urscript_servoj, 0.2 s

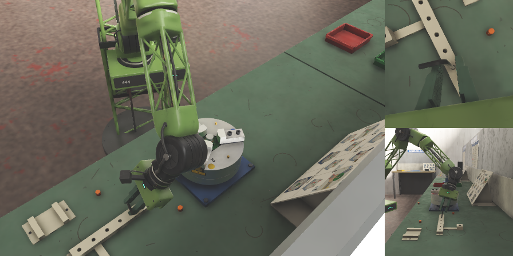R joints -1 41 91 -42 59 100, 909 -127 58, -5 -57 -82, -95 -23 21, 23. Torso joints 567. Base. Camera 1393 -103 838, -67 19 -72, 25 97 2
servoj([-0.0122, 0.7229, 1.5932, -0.7269, 1.0285, 1.7384])
rq_move(199)
set_torso([0.567])
set_base([0.000, 0.000, 0.0000])

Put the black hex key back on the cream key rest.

servoj([-0.0110, 0.7232, 1.5943, -0.7278, 1.0264, 1.7393])
set_base([0.000, 0.000, -0.0003])
